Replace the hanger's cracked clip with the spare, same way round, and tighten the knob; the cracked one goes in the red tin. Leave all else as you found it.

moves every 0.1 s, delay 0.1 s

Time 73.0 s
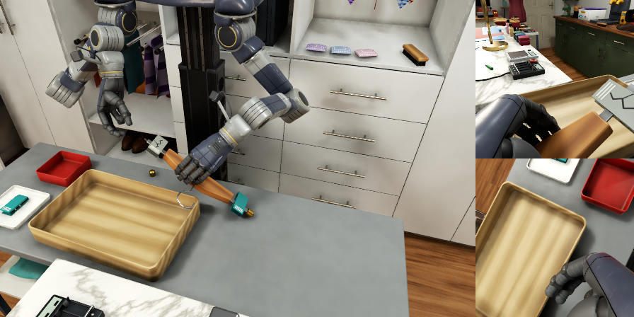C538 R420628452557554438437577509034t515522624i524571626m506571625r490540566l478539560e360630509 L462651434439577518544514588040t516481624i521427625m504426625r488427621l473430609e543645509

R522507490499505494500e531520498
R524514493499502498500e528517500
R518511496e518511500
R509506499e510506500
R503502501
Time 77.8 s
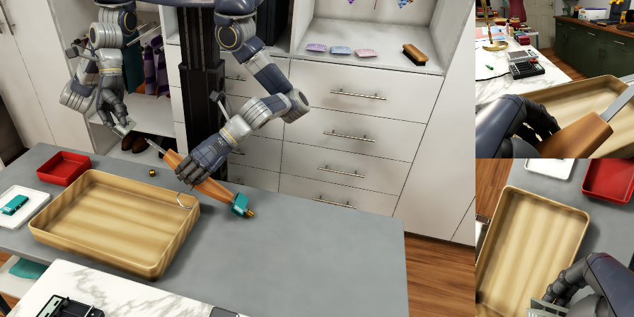C538 R418626449552552433438578512011t515532624i524557626m506558625r490543556l478541551e366634509 L463651434439577518544514588040t515481624i521427625m505426625r488427621l473431609e543645509

R458520514506503517500e461476514
R459521515506502518500e466478515
R458521515507502518500t502520493e471480516
R458520514507503517500e475482517
R458520514506503517500e479485517
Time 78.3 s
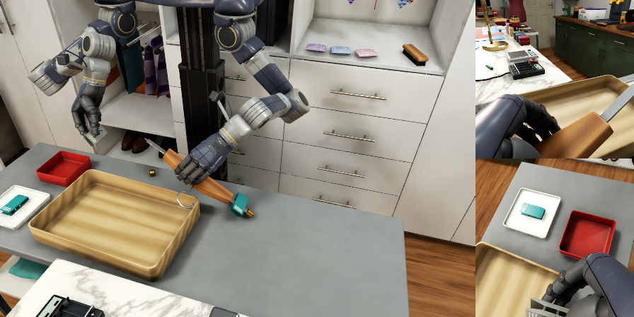C538 R393638457529573438418552523010t515532624i524557626m506558625r490543556l478541551e344621518 L462651434439577518544514588040t515481624i521427625m505426625r488427622l472430609e543645509

R459521514506503517500e483488516
R459521514506503517500e486491516
R459521514506503518500e488493515
R461520514506502517500e491494513
R465518512506502515500m499491496e492495511
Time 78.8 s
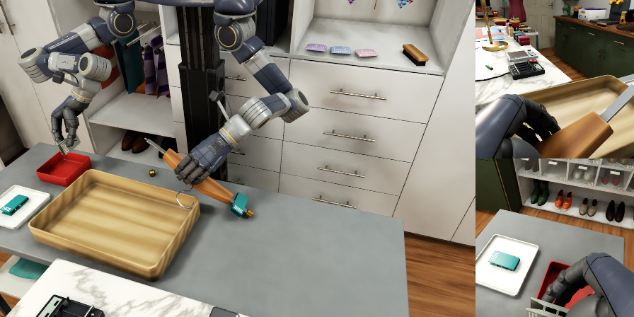C538 R369650465499584446407520532011t515532624i524557626m506558625r490543556l478541551e335615527 L462651434439577518544514588040t515481624i521427625m505426625r488427622l472430609e543645509

R474513509504502511500e495496507
R485508506502502507500e497497503
R494503503501501503500
hold
hold
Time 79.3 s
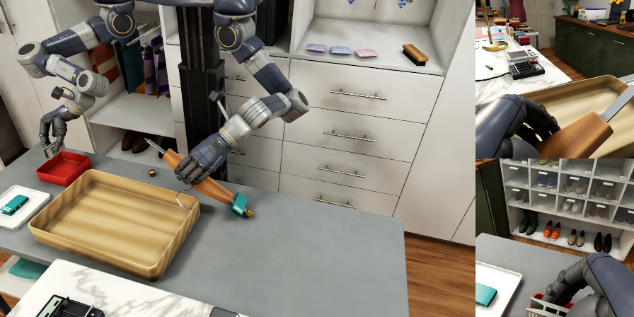C538 R356657469482586452406501535011t515532624i524557626m506558625r490543556l478541551e332613531 L462651434439577518544514588040t515481624i521427625m505426625r488427622l472430609e543645509

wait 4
R501500501
hold
hold
R500499501 Lt502461486m500513496
R500501501
R499506502
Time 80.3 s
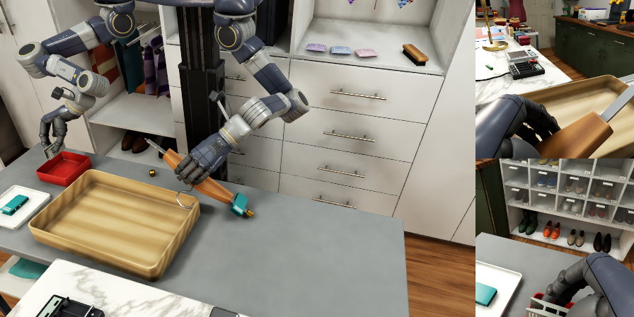C538 R356657469483586452406501535011t515532624i524557626m506558625r490543556l478541551e332613531 L462651434439577518544514588040t515481624i521427625m505426625r488427622l472430609e543645509

R499514502
R499523502
R499529502500499500500e502510504
R499531502e503509503
R500527502e504510502
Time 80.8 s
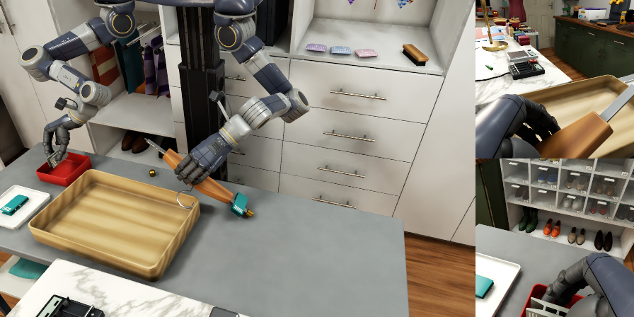C538 R356667469483586452406500535011t515532624i524557626m506558625r490543556l478541551e333617533 L462651434439577518544514588040t516481624i521427625m504426625r488427622l472430609e543645509

R501520501e504512503
R500514501e505514504
R500511501e504513505
R500507501e503509504
hold
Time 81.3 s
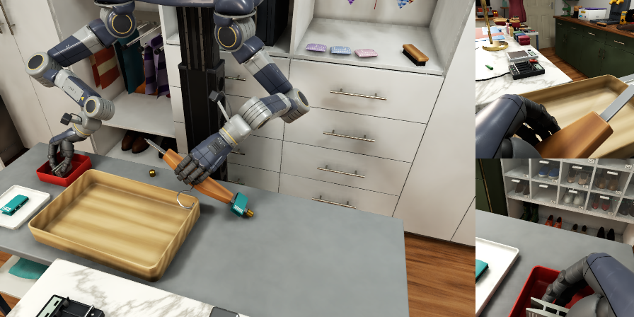C538 R356678469483586452406500535011t515532624i524557626m506558625r490543556l478541551e335624535 L462651434439577518544514588040t516481624i521427625m504426625r488427622l472430609e543645509

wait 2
Rt501510497i499494498m500495498
Rt499500500i500500501m500499500
Rt500499500i500502500m500502500
Rt500498500i500503500m500503500
Rt500497499i500504499m500504499
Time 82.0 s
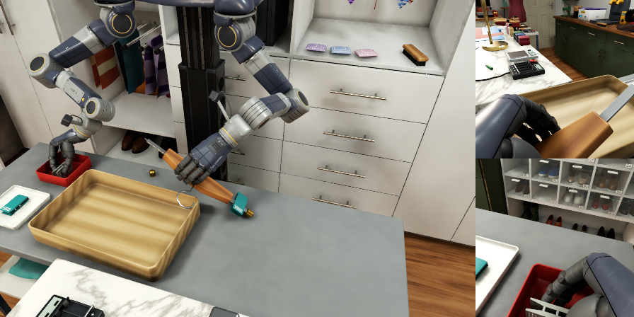C538 R356679469483586452406501535014t514530624i524559626m506559626r490543556l478541551e335625535 L462651434439577518544514588040t516481624i521427625m504426625r488427622l472430609e543645509

Rt500493500i500510500m500509500r500499502l500499501
Ri500510500m500509500r500496504l501497503
Rm500507500r500499505l501498505
Rt501499500r500499503
Rr500501504l500500502
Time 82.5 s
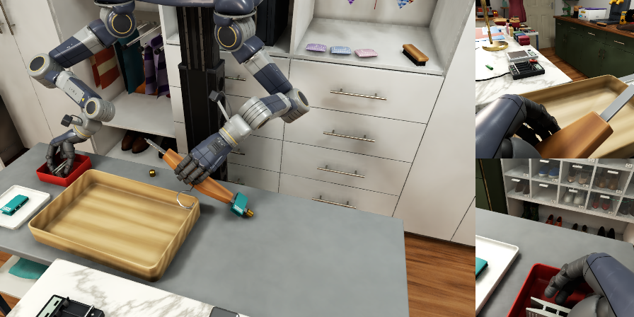C538 R356679469483586452406501535032t514523624i524570626m506570625r490541560l479539555e335625535 L462651434439577518544514588040t516481624i521427625m504426625r488427622l472431609e543645509

R500496501l500501503
R500490501r500501503l500500504
R499481500500499500500r500500502l500500503
R497471498499497500500
R494469493499492500500r500499501e489480503
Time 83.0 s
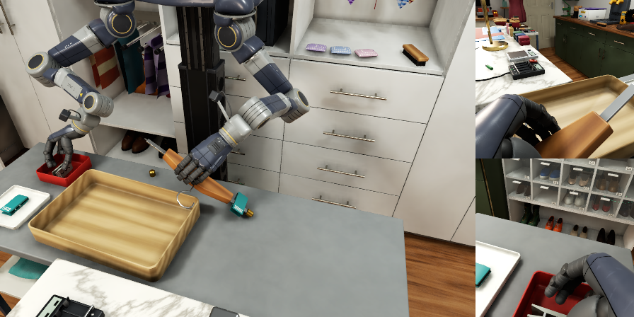C538 R356673469484586452406501533032t515523624i524570626m506570625r490542564l478539559e335624535 L462651434439577518544514588040t516481624i521427625m504426625r488427622l472431609e543645509

R490474487498487499500r500499501e485475509
R487479483498483499500 Ll502502499
R486482482498482499500r500499501l501500500
R488485484498484499500
R491488487498487500500
